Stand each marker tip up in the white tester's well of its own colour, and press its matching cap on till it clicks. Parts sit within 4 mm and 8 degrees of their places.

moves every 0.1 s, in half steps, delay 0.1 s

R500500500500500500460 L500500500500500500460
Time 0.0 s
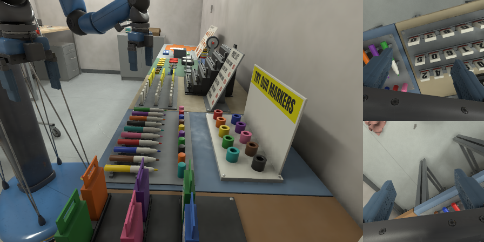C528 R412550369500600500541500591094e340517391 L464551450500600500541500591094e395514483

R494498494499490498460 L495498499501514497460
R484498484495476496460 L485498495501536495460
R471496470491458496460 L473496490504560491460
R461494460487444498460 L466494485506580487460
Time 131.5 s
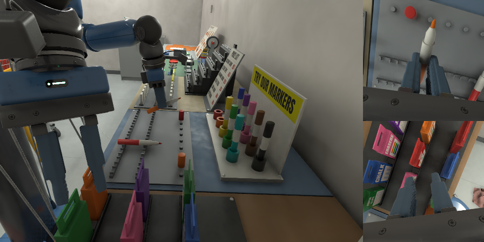C528 R477546286522590462414500449027e391516334 L490569403521598506508505400015e408517436

L550464498505496461500
L550468496505496461500
L554480495507496463500
L558490497507496463500
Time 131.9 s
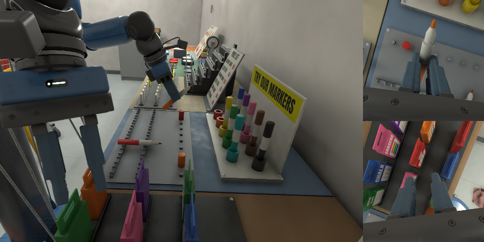C528 R477546286522590462414500449027e391516334 L502561402547587511514505401015e406517437

L560496497505494461500
L562498496505494461500
L562498496505496463500
L560496497505496463500
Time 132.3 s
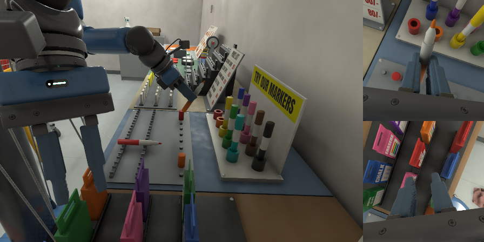C528 R477546286522590462414500449027e391516334 L516561401570570517519505402015e408517436

L558498497505494461500
L560498497505494461500
L560500497505496463500
L558502497505496463500
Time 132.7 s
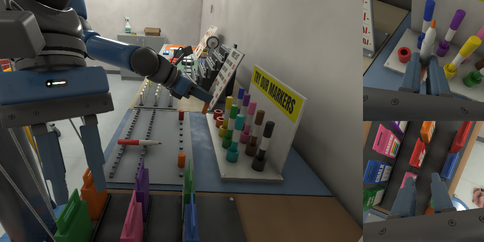C528 R477546286522590462414500449027e391516334 L529560400586546522524502403015e413517432

L544502498503496472500
L528500499502498482500
L514500501501498490500
hold
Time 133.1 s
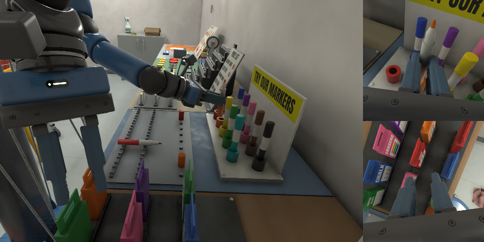C528 R477546286522590462414500449027e391516334 L538561400592529525526500403015e421516427

hold
hold
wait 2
L504502500
L508506501
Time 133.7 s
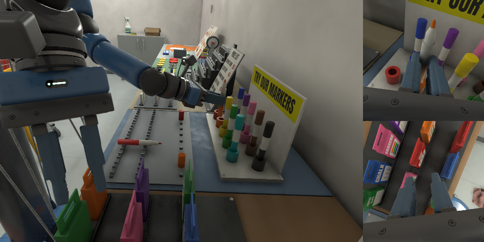C528 R477546286522590462414500449027e391516334 L538561400592529525526500404015e421516427

L508512501
L506522499
L504532500
L502538500500502502512
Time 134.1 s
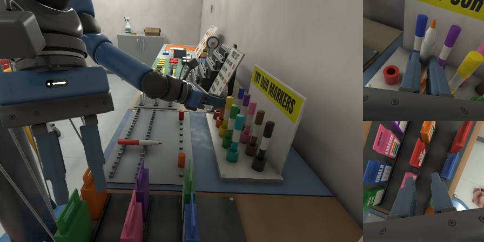C528 R477546286522590462414500449027e391516334 L539564400592528525526500404015e424516425

L500532500
L500524500500500500500
L500512500
hold
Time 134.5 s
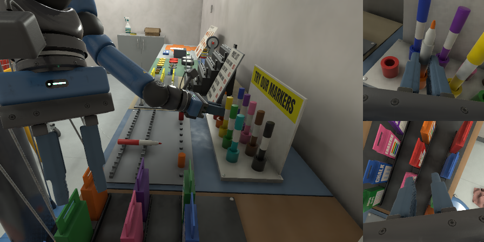C528 R477546286522590462414500449027e391516334 L540571400592529525526500403023e427515423

hold
hold
L481494494500504504500
L460490483501508510500
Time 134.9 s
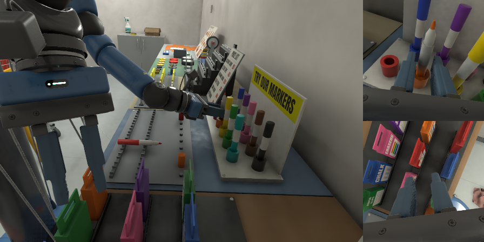C528 R477546286522590462414500449027e391516334 L540571400592529525526500403027e427515423

L450492462500512518500
L448494440500518526500
L451498424501522528500
L456502416499522530500
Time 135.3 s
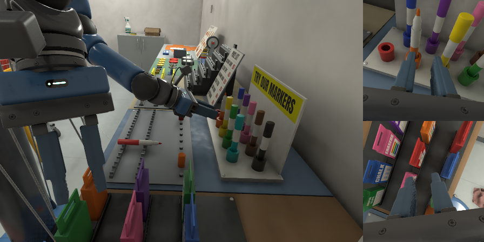C528 R477546286522590462414500449027e391516334 L530569392590541516516503401027e418517428

L458504413499522532500
L458504413501524530500
L456504414501524530500
L456502416499522532500
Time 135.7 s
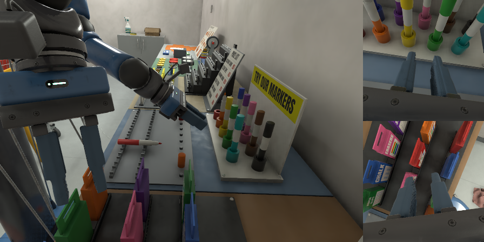C528 R477546286522590462414500449027e391516334 L520570373580561501498505400027e417517427

L456506416499522532500
L457512420499522530500
L466514435500518524500
L478514456500512518500
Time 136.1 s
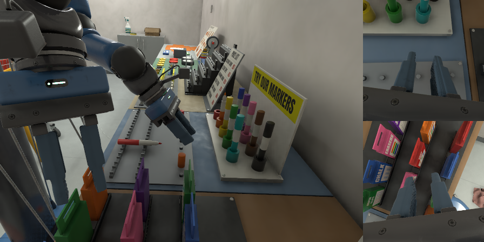C528 R477546286522590462414500449027e391516334 L510572354562577489480502402027e421515420

L488508479499506510500
hold
hold
hold
